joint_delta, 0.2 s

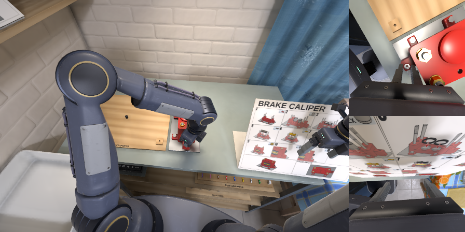R joints -32 18 -69 97 1 65 -42, 383 -420 967, 0 1 -100, 12 -99 -1, 92. L joints -21 37 21 107 -42 63 132, 383 25 891, 6 15 -99, 90 -43 -1, 20. Torso joints 453. Base. Head 12 50. Camera 48 14 1462, 62 13 -77, 20 -98 0

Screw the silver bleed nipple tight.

L495501494497503502521480 B500500500
